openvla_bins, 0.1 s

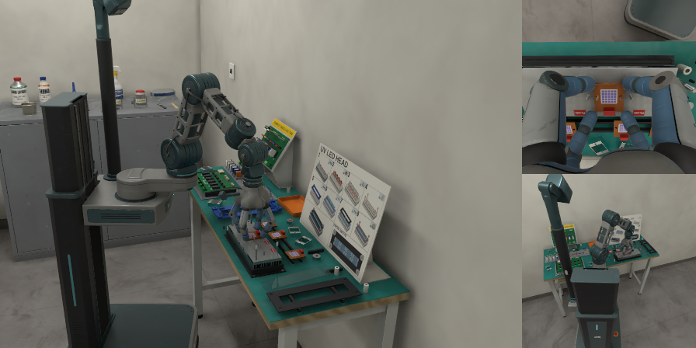R -29 182 1564, -2 94 35, 42 -31 85, 62, tips 0 -40 157, 40 0 157, 0 40 157, -40 0 157. Base. Camera 792, 3 -93 -36

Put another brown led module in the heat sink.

128 126 127 128 128 128 99 128 128 128 128 128 128 128 128 128 128 128 128 128 128 128
